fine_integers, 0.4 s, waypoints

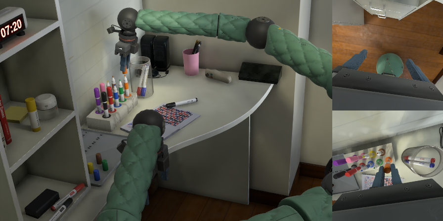R 1052 -397 930, 20 2 -98, 7 -100 0, 18. L 613 187 866, 0 0 -100, 0 -100 0, 110. Base. Camera 9 1191 1768, 42 -77 -49, -89 -45 -7
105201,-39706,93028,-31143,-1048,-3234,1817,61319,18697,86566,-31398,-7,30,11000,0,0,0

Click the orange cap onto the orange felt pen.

105291,-39726,92132,-31154,-1047,-3227,17,61345,18688,86546,-31395,-7,31,11000,0,2,3
